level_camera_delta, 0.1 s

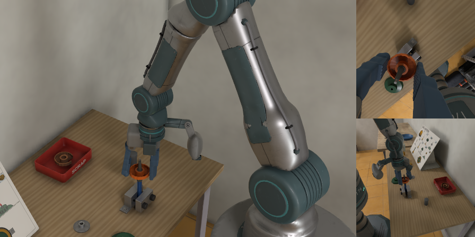R -22 1050 1149, -1 100 1, 100 1 -5, 53. Base. Camera 1168, 3 60 80, 100 -5 0

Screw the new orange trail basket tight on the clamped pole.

R496500486499561500490 B500500500
